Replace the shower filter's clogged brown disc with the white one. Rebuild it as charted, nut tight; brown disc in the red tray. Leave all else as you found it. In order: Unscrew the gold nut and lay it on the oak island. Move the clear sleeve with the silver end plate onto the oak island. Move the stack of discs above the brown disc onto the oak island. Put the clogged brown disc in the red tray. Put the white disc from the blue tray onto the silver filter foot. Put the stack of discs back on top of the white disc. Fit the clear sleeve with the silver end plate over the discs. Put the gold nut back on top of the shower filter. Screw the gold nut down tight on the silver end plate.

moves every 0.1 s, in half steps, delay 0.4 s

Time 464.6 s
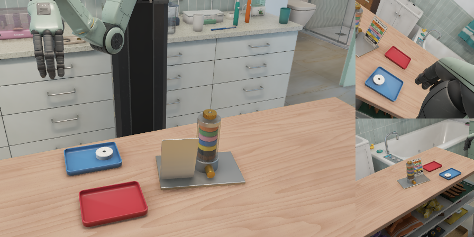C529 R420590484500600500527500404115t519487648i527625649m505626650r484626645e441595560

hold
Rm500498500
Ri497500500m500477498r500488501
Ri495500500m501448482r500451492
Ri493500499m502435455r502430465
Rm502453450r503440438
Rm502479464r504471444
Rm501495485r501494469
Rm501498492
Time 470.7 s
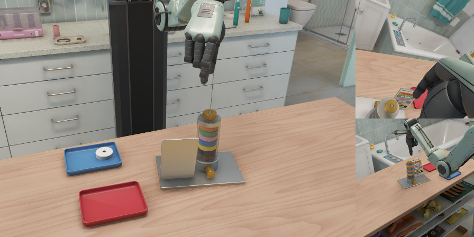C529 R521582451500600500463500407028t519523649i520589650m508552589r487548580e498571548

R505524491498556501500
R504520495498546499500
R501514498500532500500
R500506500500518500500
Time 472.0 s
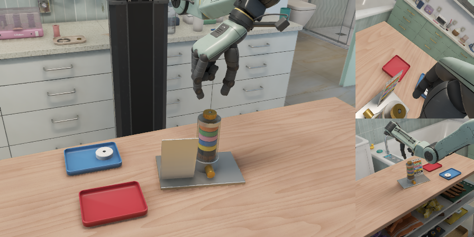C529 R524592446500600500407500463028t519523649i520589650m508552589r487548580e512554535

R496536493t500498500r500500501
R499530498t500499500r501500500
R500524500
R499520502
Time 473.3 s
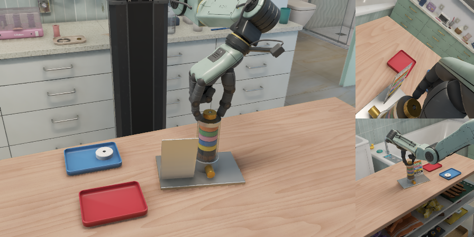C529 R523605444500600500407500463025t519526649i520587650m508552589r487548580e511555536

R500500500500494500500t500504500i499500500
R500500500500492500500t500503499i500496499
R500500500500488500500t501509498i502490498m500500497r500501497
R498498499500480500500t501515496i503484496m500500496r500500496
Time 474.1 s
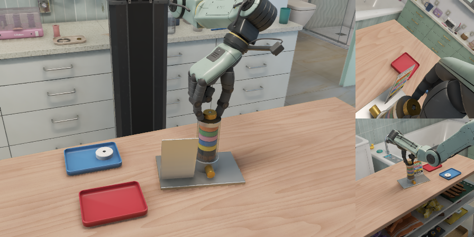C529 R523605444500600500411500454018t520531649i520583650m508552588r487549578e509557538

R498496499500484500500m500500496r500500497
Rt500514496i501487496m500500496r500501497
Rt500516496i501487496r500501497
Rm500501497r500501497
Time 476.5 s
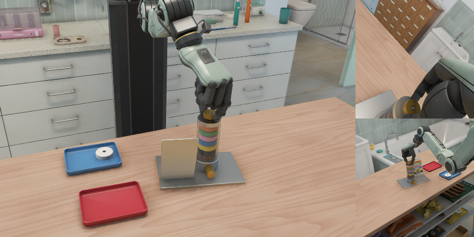C529 R524605444500600499566500425013t520533648i521577650m508554576r486551567e485572546

R499498502t500508498i501493498
R502498509t500501500i500499500
R505498520t500499500i500501500
R504498535
R494498550t501498500
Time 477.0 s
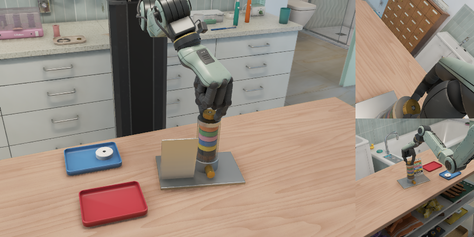C529 R524605444500600500569500428013t520533648i521578650m508554576r486551567e485571544

R477500558i500499499
R453500540t500495500i500500499
R436500510t500494500i500502499m500499506r500498505
R446500472i499504500m500498509r500499506
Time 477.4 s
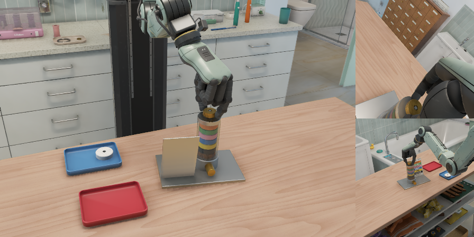C529 R524604449500600500569500428016t520532648i520582650m508554576r486551567e485573547

R468500445i499504500m500499510r500500508
R507500440t500499500i500502500m500500507r500499507
R539500453t499501500m500501504r500499506
R554498480i500499500m500500503r500498504
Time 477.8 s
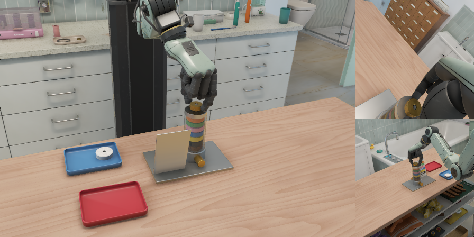C529 R514604455500600500569500428022t520527648i520584649m508553579r486550570e480578554

R558498509t501503500
R542498535t503503500
R520500554
R487500557t502499500
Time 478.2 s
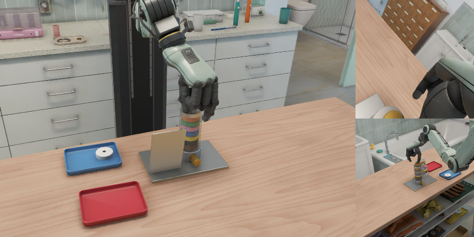C529 R516605444500600501569501428027t518523649i520587649m508552588r486549578e481572545

R461502547t502497501
R443502517t501494501
R440502484t499493501
R464502454t498494501
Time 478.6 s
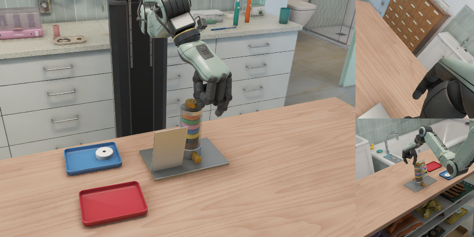C529 R524604452500600500569500428020t519530648i520587650m508552589r486548579e484574549

R495502438t498497500
R530500448t499500500
R552498472t499502499
R555498504
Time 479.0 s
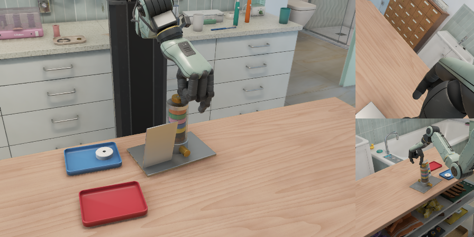C529 R512604453500600500569500428024t521526649i520587650m508552589r486548579e480577553

R544498528t500501500
R521500548
R496498555
R468500545
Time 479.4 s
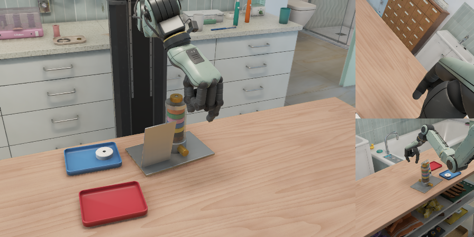C529 R519604444500600501569500428025t520525649i520587650m508552589r486548579e482571544

R447500526
R444500492
R456500460
R488500442
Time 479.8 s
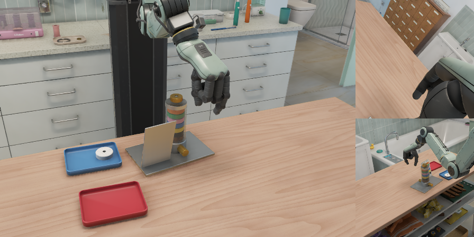C529 R522604454500600500569500428025t520526649i520587650m508552589r486548579e484576551

R521500442
R546500465
R556498494
R550498521
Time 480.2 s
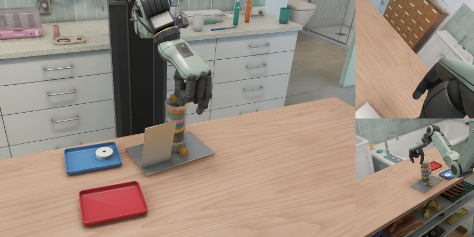C529 R511604451500600500569500428025t520525649i520587650m508552589r486548579e479576551

R531498543
R503500555
R476500553
R451500531
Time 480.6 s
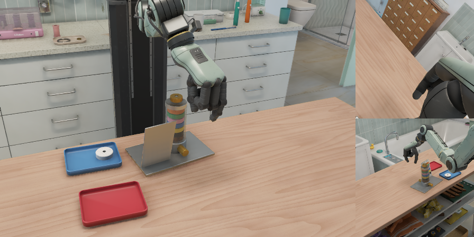C529 R521604445500600501569500428025t520526649i520587650m508552589r486548579e483571544

R439500501
R451502467
R477502443
R513500441
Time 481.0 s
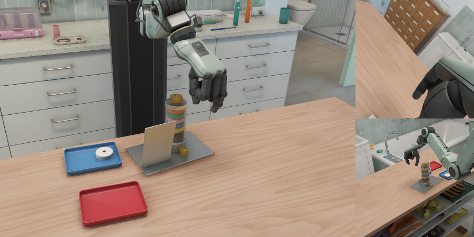C529 R520604456500600499569500428025t520526649i520587650m508552589r486548579e483577553

R542498458
R554498487
R554498514
R537498538
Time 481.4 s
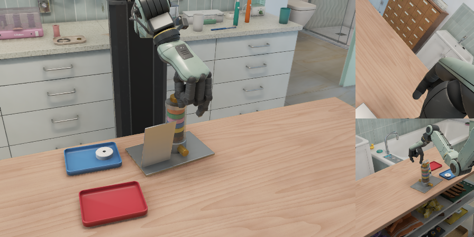C529 R512604448500600500569500428025t520526649i520587650m508552589r486548579e479575549

R511498553
R480500553
R457500541
R443500508
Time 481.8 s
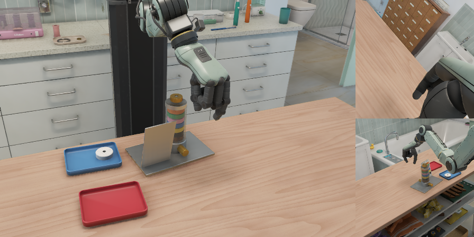C529 R523604447500600500569500428025t520526649i520587650m508552589r486548579e484572545

R445502475
R471502450
R503500438
R532500455
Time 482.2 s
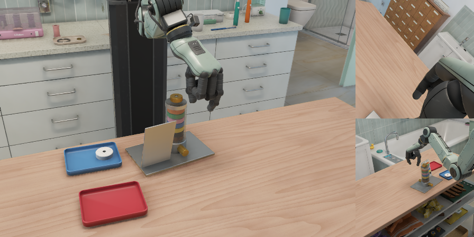C529 R518604457500600499569500428025t520526649i520587650m508552589r486548579e482578554

R550498477
R552498492
R540498497
R523502500
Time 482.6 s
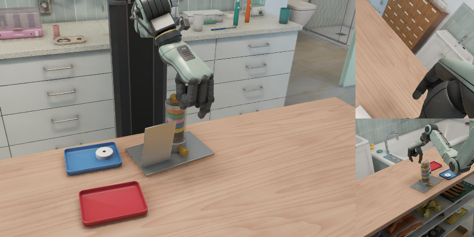C529 R514604446500600501569500428025t520526649i520587650m508552589r486548579e480573547

hold
hold
hold
R499484502t500499500i500501500
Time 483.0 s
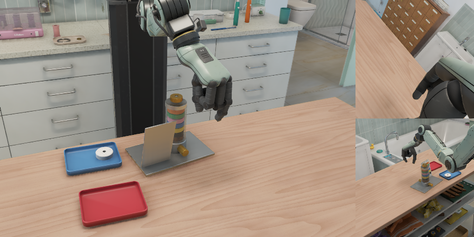C529 R523604444500600500569500428025t520526649i520587650m508552589r486548579e484570544

R497470503
R482462518
R465462535
R449478554
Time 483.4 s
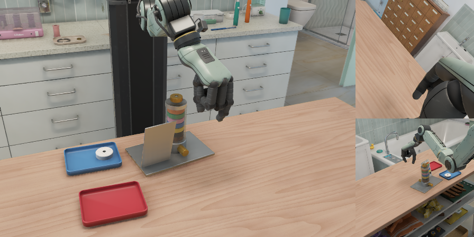C529 R524604444500600500569500428025t520526649i520587650m508552589r486548579e485571544

R437494565
R437502567
R443502560
R457502546
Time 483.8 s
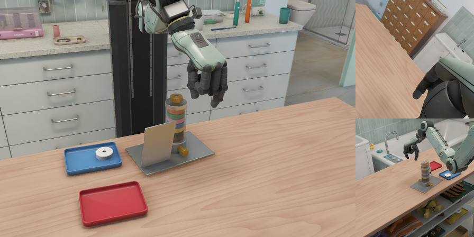C529 R518596449500600499569499428026t520525649i520588650m508552589r486548579e483572545

R473502529
R485502514
hold
hold
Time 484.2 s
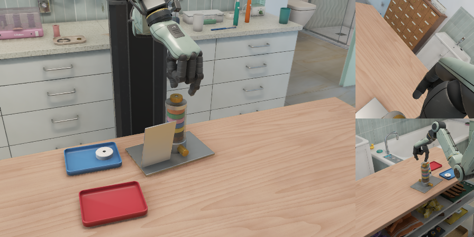C529 R505596463500600499569499427026t520525649i520588650m508552589r486548579e477579556

hold
R500512500t500501500i500501500
R501526498t500505499i500497500
R501530498t500501500i500500501
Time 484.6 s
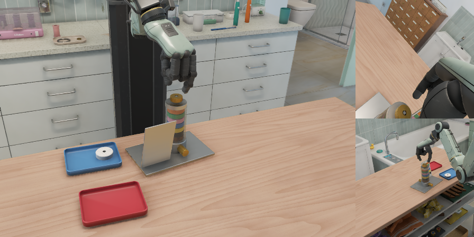C529 R503596466500600500569500428026t520525649i520588650m508552589r486548579e475581559

R500528500t500503500i500499500
R500524500t500498500
R500520500t500499500i500499500
R500512500
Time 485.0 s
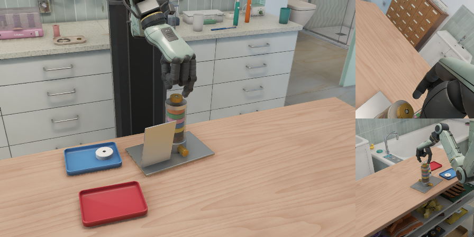C529 R503600466500600500569500428023t520527648i520587650m508552589r486548579e475581560

hold
hold
Rt500501500i500498500
R499500502t500504500i500494500
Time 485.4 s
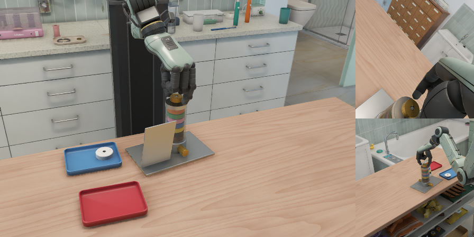C529 R503605466500600500569500428024t519526648i520587650m508552589r486548579e475582562

hold
Rt500504500i501494500
Rt500504500i501494500
Ri501494500
Rt500499500i501494500
Rt500504499i500494498
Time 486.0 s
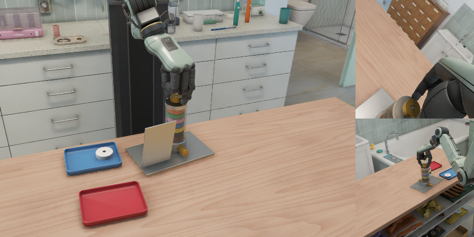C529 R503605466500600500569500428019t520529649i520583650m508552589r486548579e475583563

Rt501511498i501489497m500500497r500500497
Rt501516496i502485495m500500496r500500496
R500500500
R506500493t501516496i502484495m500500496r500500497
